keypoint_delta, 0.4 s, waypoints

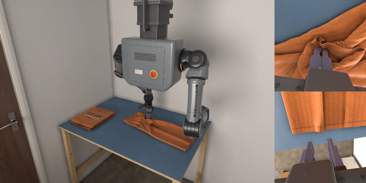R 390 800 1134, 0 100 0, 55 0 84, 30. L 90 864 1506, 0 100 0, 19 0 -98, 4. Base. Camera 892, 0 37 93, 100 1 0

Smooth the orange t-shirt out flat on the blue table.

R500500500 L501503501499500505501500496 B500500500
